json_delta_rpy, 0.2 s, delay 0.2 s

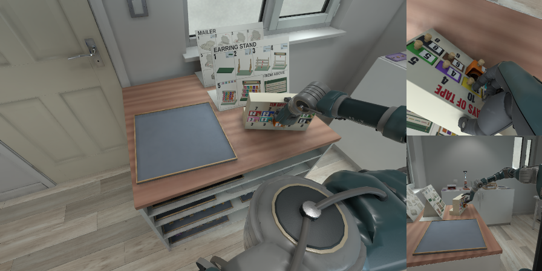R 218 -713 955, 58 -75 -30, -18 24 -95, 33, tips 16 14 124, 15 81 125, 7 44 75, -10 40 66, -21 39 60. Base. Head -50 48. Camera 100 -65 1420, 43 -51 -74, -77 -64 0

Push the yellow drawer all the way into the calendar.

{"arm": {"position": {"x": 0.1, "y": -0.1, "z": 5.2}, "rotation": {"roll": 1.9, "pitch": 1.5, "yaw": 0.1}, "grip": 0.23, "thumb": {"thumb_x": -0.6, "thumb_y": -4.0, "thumb_z": 1.4}}}
